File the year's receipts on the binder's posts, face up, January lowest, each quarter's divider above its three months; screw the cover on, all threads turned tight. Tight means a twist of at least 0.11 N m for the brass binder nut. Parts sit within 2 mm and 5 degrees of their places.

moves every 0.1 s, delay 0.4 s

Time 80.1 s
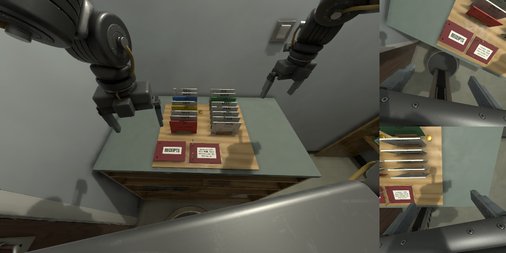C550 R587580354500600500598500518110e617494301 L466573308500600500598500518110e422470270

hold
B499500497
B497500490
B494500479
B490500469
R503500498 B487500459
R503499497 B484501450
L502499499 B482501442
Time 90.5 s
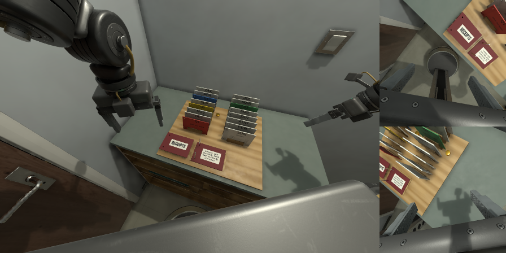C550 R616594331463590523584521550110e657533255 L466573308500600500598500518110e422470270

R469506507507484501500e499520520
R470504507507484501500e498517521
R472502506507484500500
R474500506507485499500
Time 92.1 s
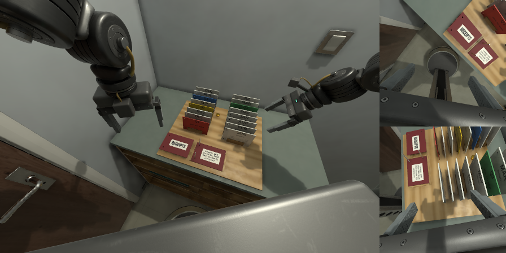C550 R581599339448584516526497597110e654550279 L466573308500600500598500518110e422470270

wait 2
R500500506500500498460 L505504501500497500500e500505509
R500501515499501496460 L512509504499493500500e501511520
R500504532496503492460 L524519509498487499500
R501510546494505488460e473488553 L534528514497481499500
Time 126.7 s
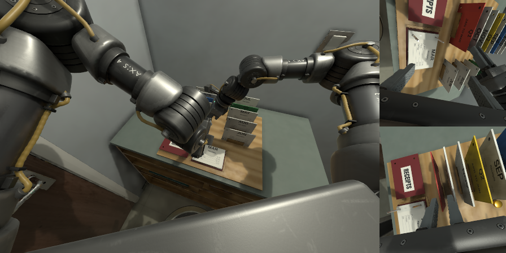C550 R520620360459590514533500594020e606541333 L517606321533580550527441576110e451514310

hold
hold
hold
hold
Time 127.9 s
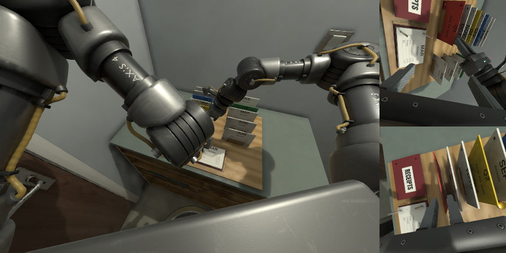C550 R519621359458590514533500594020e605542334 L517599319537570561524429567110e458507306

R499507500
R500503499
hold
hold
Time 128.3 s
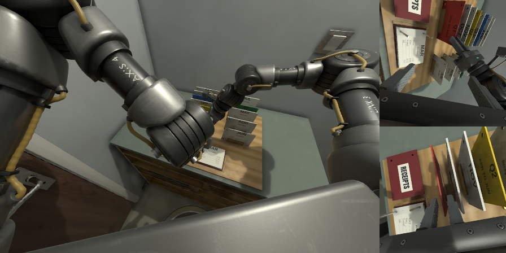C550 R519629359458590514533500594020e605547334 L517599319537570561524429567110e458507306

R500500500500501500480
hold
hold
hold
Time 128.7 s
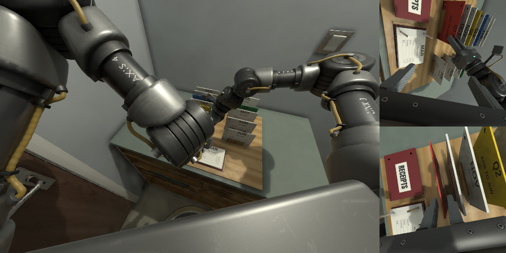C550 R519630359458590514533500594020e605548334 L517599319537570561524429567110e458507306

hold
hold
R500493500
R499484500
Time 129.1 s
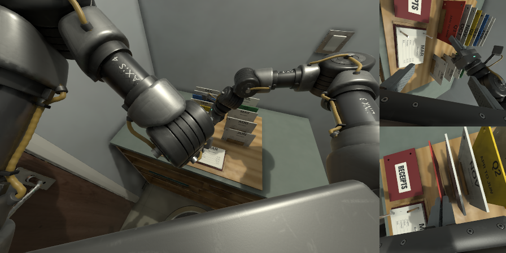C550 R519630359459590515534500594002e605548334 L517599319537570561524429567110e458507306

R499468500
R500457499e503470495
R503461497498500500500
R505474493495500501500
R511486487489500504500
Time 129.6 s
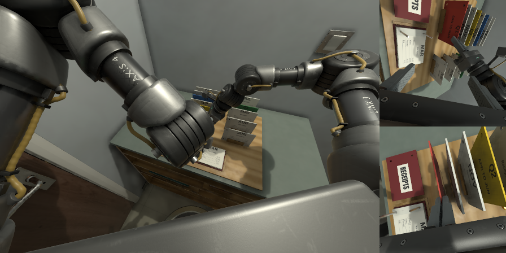C550 R519624359458590515534500594002e605544334 L517599319537570561524429567110e458507306

R516492483485500506500
R520495480482500507500 L501501502
R520496477481499507500 L502504504
R519496476481499507500 L505514513
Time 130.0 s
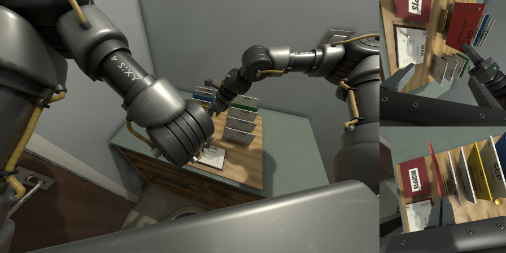C550 R521611356457590508534508594002e609536331 L517598319537570561524429567110e458507306

R518496477481500507500 L507524523
R519496478480500507500 L507526525e494530515
R519497478480500507500 L506520520e497520509
R519497477481500506500 L504510509e499512505
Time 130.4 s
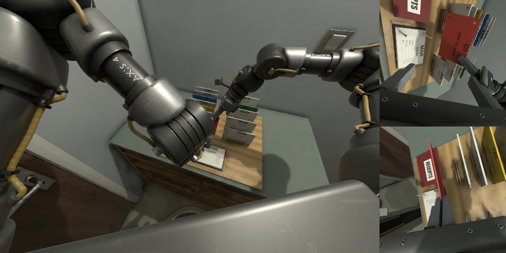C550 R529609347448584486531534589002e618540326 L518601322537570561524429567110e456510308

R518497477483500506500 L501503501500500500500
R513498483487500505500
R507499490492500503500
R503500495496500501500
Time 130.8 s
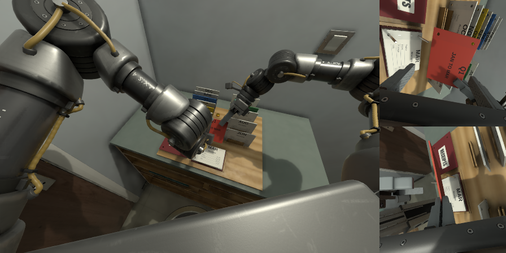C551 R537609338441572464527560575002e626545320 L520610329537570561524430567110e454520312

hold
L500500500
hold
hold
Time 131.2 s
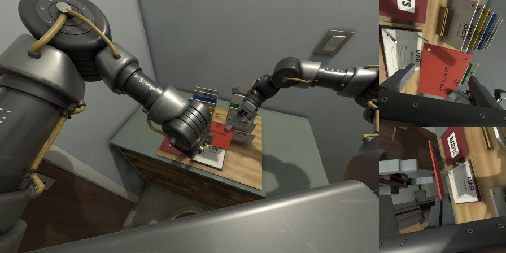C550 R541608333437564455524570567002e629547318 L520610329537570561524429567110e454520312

hold
L500502502
L501504504501500500500
L503508508
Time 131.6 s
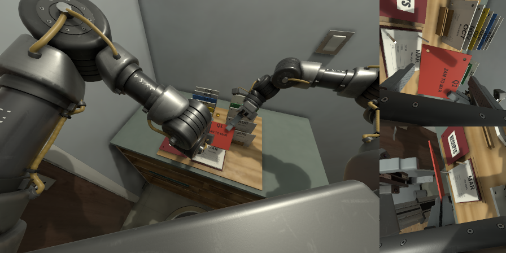C550 R541608333437564455524571567002e629547318 L520610329537570561524429567110e454521312

L504511510
L503510510
L502507507
L501503503
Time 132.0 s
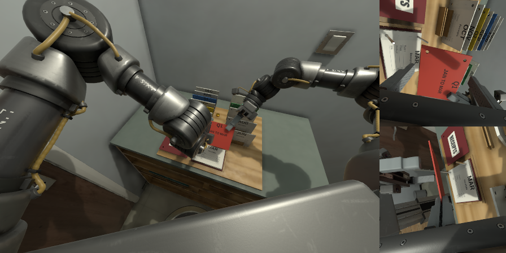C550 R541608333437564455524570567002e629547318 L521611331537570562524429566110e454523313

L500501500
hold
L500500499500500500487
L500500500
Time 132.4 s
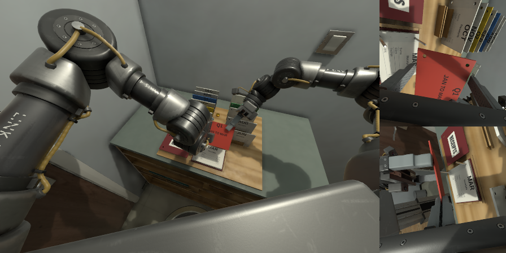C550 R541608333437564455524570567002e629547318 L522615334537570562524429566110e453526314

hold
hold
hold
hold
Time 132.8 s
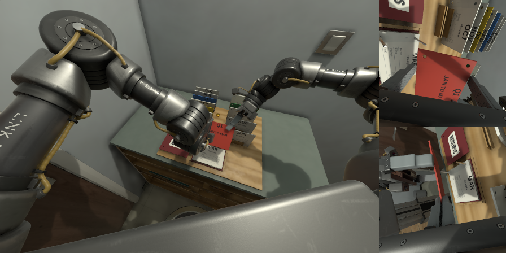C550 R541608333437564455524570567002e629547318 L522615334537570562524429566105e453527315

R500500500500500500518 L500500500500500500490
hold
hold
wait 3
R500498502
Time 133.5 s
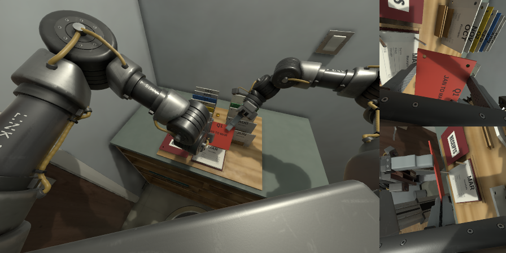C550 R541608333437564455524570567010e629547318 L522615334537570562524429566104e453527314

R501495505
R502491515502499500500 L499502498497500501500
R503488529505499498500 L498506496492500503500
R501491544509500496500e480478515 L497510495487500505500
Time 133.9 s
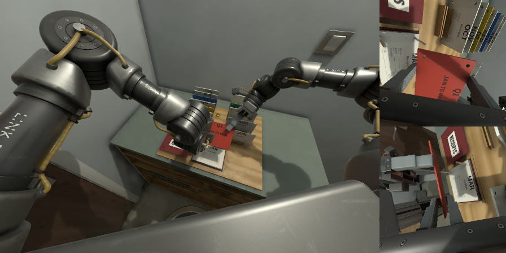C550 R541608334437564455524571567020e629547318 L522615334537570562524429566104e453527315

R497499554514500495500 L496513495484500506500
R495506558517500494500 L496514494482500506500
R494510559519500493500 L497515493481500506500
R494510559519500493500 L497515493481500506500
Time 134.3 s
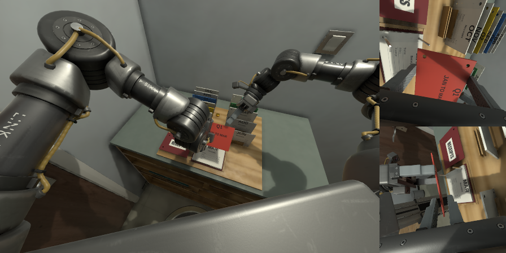C550 R542604344439568459525565571020e624542322 L521617333534577555526437573104e451527315

R494511559519500493500 L497515493482500506500
R494510560519501493500 L497514492482500506500
R494510560520501493500e468494514 L497515492482500507500
R494510559519500493500 L497514493482500506500
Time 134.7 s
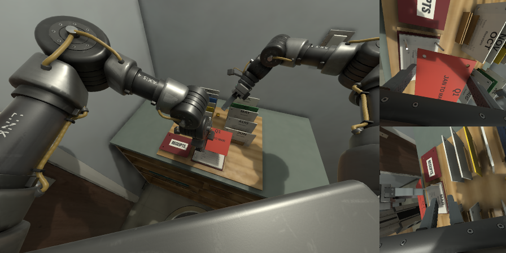C550 R540606365445579474529547583020e615537327 L520622330527589536531457585104e449528316

R494509558519500493500 L497513493483500506500
R495508549516501494500 L497510495487499505500
R496506534512501496500 L499506497492499503500
R498503518507500498500 L500502498497500501500
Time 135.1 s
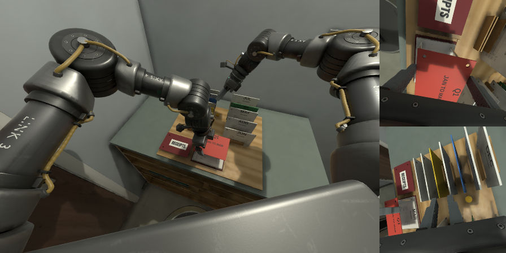C550 R538611392453588499532518593020e598535336 L519629327518598509534486593104e451534317

R499501507
hold
hold
hold
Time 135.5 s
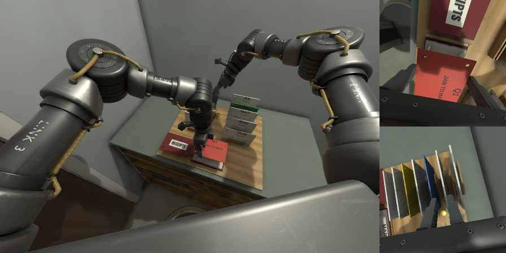C550 R536613406458590514533501594020e589536338 L518632326513599495533500594104e454537316

hold
R500501499 L500501500
R500502499 L500503500
R500506499 L500507499
R500509500 L500510499
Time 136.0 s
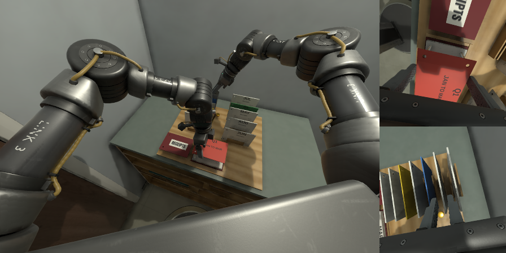C550 R536613407459590514533500594020e589537339 L518632326513599496533500594104e454537317

R500511500 L500516500
R500511501 L500520501
R500512500 L500524500
R500511500 L500525499
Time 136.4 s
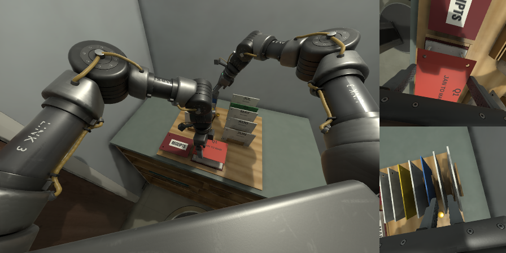C550 R536614407459590514533500594020e589537339 L518633326513599496533499594104e454538317

R500509500 L499520499
R500507500 L500512500
R499505499 L500505500
hold
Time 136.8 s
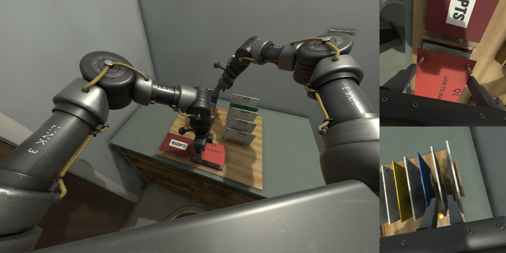C550 R536619407459590514533500594020e589540339 L519641326513599496533500594104e455544317

hold
hold
R500500500500501500480 L499500500500500500510
hold
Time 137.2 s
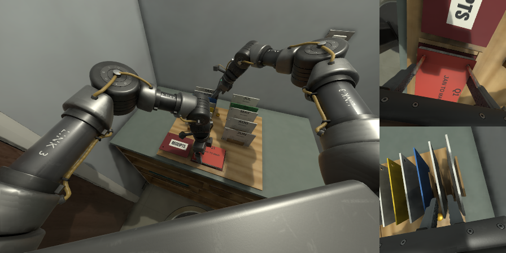C550 R536622407459590514533500594020e589543340 L518647326513599496533500594104e456548317

R500500500500500500500
hold
hold
hold
hold
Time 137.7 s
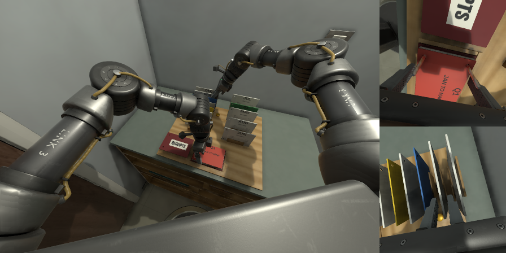C550 R536622407459590515534500594015e589543340 L518647326513599496533500594110e456548317

hold
R500493500 L500489500501500500500
R500485500 L501477500503500500500
R500468499 L501461501507500498500
R500455499 L501453501512500496500
R500445499e498465494 L500458502516500494500
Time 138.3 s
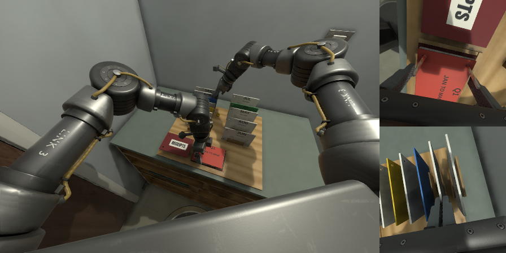C550 R536622407459590515533500594003e589543340 L518647326513599496533500594110e456548317

R499445499e496465493 L501470502518500493500
R499452498 L501478504518500493500
R500465495498500500500 L502479504518500494500
R501483483494500502500 L502479504518500494500
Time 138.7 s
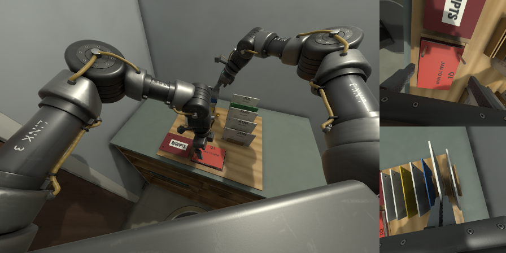C550 R536606407459590515533500594003e589533338 L519629327518598511533483593110e451534317

R503498469490500504500 L503479503519500493500
R504508456488500505500 L502479502519500493500e507484494
R504511451486500505500 L502479502518500494500
R504512449485500505500 L502481502516500495500
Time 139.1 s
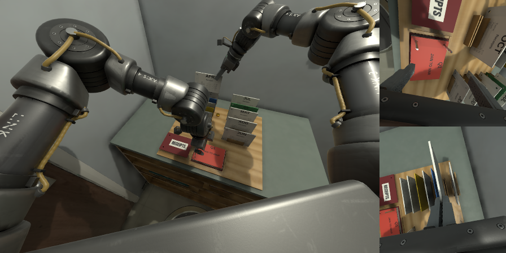C550 R536591405459590513533502594003e588524336 L519621328526591533531460587110e449529316

R503512449485500506500e530511490 L502485501513501495500
R503512449485500506500 L500491501
R503513448484499506500 L499496500503500499500
R503514447484499506500
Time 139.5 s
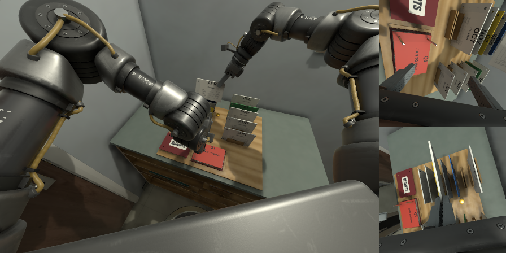C550 R537594388453588498533520592003e598525333 L520612329534577555526437573110e451522314

R503513448485500506500
R504513448485500505500
R504513447484500505500e525519485 L500500500
R503513449485500506500 L500500500
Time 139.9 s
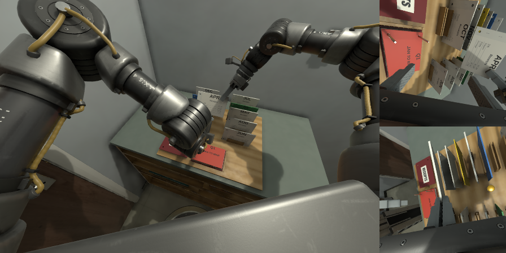C550 R539599367446582480530541586003e611531329 L520609329537570561524429567110e454520312

R502513452486500506500
R502510464489500504500
R502506477493500502500
R501502489
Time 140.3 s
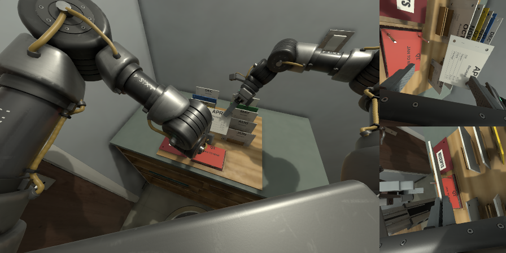C550 R540604347441572464527560575003e621539323 L520609329536570561524429567110e454520312

R499501497499500501500
hold
hold
hold
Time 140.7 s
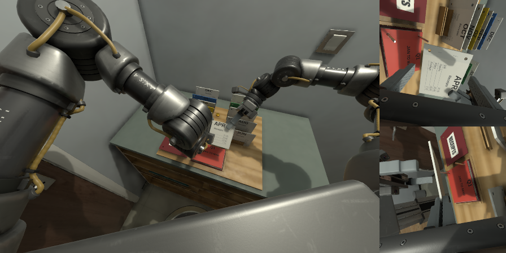C550 R541608333438564455524570567003e629546318 L520609329536570561524429567110e454520312

hold
L500502502
L501504505
L503509509
L504512511
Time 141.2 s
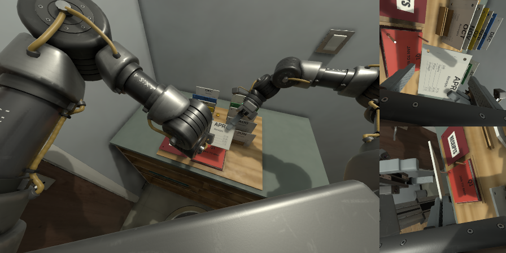C550 R541608333437564455524571567003e629547318 L520609329536570561524429567110e455520312

L503510510
L502506506
R500499499 L501503502
hold
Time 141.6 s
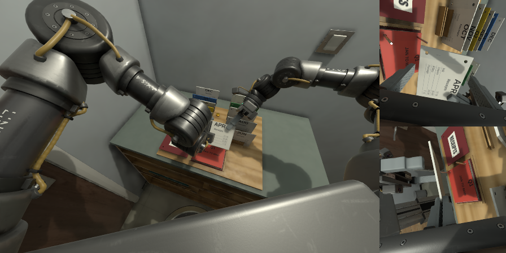C550 R541608333437564455524571567003e629547318 L521612332536570561524429567110e454524314

L500500500
L500500500500500501487
hold
hold
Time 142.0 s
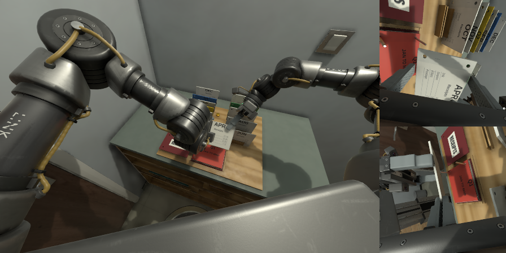C550 R541608333437564455524571567003e629547318 L522614334536570561524429567110e453526314

hold
hold
hold
R499500500500500500517 L500499500500500500490
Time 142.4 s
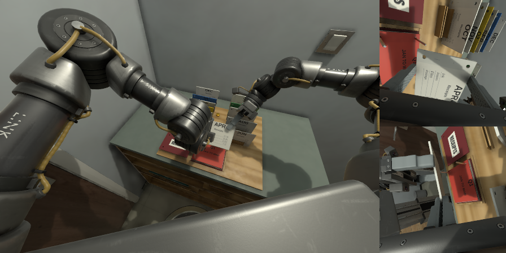C550 R541608333437564455524571567003e629547318 L522614334536570561524429567104e453526314

hold
hold
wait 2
L499500500
R501498502
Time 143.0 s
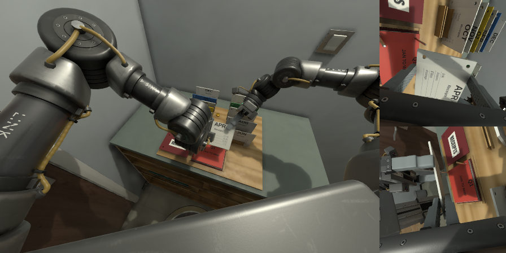C550 R541608333437563455524571567020e629547318 L522614334536570561524430567104e454526314

R502495505
R507491512502499499500 L499503498497500501500
R514488521505499497500 L499507496492500502500
R522492528509499495500 L498510495487500504500
R529501530513499492500 L497513494484500506500
R533508529516499490500 L496514493482500506500
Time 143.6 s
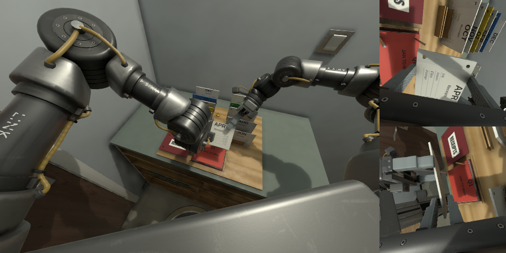C550 R541607334437564455524571567020e629546318 L522614334536570561524429567104e453526314

R535512529517499490500e501485496 L497515492481500506500
R535513528517499490500 L497515492481500507500
R534512529518498490500 L497515492481500507500
R535512529518498490500 L497515492481500506500
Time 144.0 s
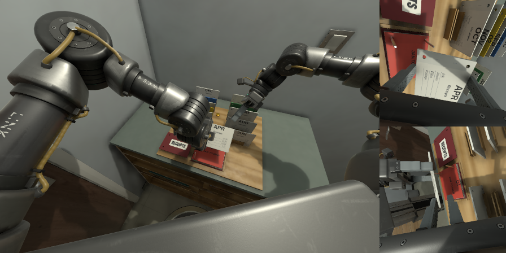C550 R550604344442572462527561575020e627540319 L521618332532581550528442577104e451527315

R535511529517499490500 L497514492482500506500
R534511528517499490500 L497514492482500506500
R533510528517499490500 L497512493484500506500
R528508523515499492500 L498509495488500504500
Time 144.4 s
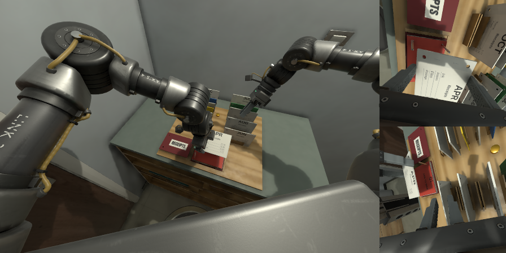C550 R565610358455588483532534588020e629536316 L520625329522595523532471590104e450532316

R519505516510499494500 L499505497493500503500
R510503508506500496500 L499502499
hold
R500500500
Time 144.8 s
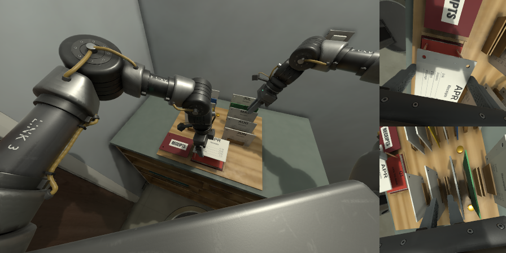C550 R579614369467594503534508594020e632536313 L519631326514599499534496594104e454536317

R499499500
hold
L500500500
R500501500 L499501500
